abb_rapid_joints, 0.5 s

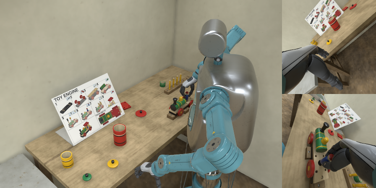R joints 65 119 -120 132 31 -4 27, 187 -411 95, 0 0 -100, 93 38 0, 15, tips 15 31 124, 21 63 125, 4 60 125. L joints 45 103 -88 131 36 -14 36, 285 375 108, 1 0 -100, -89 45 -1, 96, tips 15 12 123, 21 -106 124, 4 -106 125. Torso joints 382. Base. Camera 119 1194 1092, 20 -82 -53, -97 -23 -1
T_ROB_R: MoveAbsJ [65.3,119.0,-120.0,132.5,31.5,-4.5,26.6], vmax, fine, tool0;
T_ROB_R: g_MoveTo 15.3;
T_ROB_R: Set_thumb [15.3,31.3,123.9];
T_ROB_R: Set_index [20.7,62.9,125.4];
T_ROB_R: Set_middle [3.8,60.4,125.2];
T_ROB_L: MoveAbsJ [44.8,103.0,-87.5,130.7,35.7,-14.2,36.1], vmax, fine, tool0;
T_ROB_L: g_MoveTo 96.0;
T_ROB_L: Set_thumb [15.2,12.0,123.1];
T_ROB_L: Set_index [21.2,-105.7,124.2];
T_ROB_L: Set_middle [4.1,-106.2,125.3];
Set_torso [382.0];
Set_base [0.0,0.0,0.0];

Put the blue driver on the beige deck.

T_ROB_R: MoveAbsJ [66.5,118.6,-121.5,132.0,31.1,-4.7,26.6], vmax, fine, tool0;
T_ROB_R: g_MoveTo 0.6;
T_ROB_R: Set_thumb [16.1,38.5,121.8];
T_ROB_R: Set_index [20.8,57.0,123.8];
T_ROB_R: Set_middle [3.9,59.8,125.0];
T_ROB_L: MoveAbsJ [44.8,103.0,-87.5,130.8,35.6,-14.2,36.2], vmax, fine, tool0;
